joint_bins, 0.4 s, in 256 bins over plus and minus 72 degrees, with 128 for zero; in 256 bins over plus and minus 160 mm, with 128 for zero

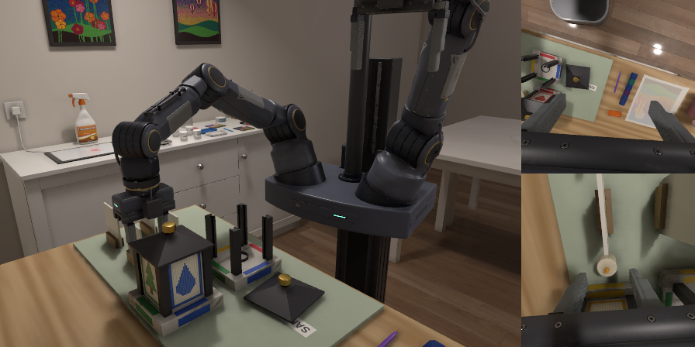R joints -2 64 15 46 -34 77 -59, 653 -138 86, 0 0 -100, -98 20 0, 55. L joints -12 19 2 49 -22 114 5, 455 266 448, 0 0 -100, 0 100 0, 110. Torso joints 504. Base. Camera 1089 487 479, -75 -58 -31, -60 80 -1

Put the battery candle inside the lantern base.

129 132 127 128 127 124 127 129 128 128 128 128 128 128 128 255 128 128 128 128
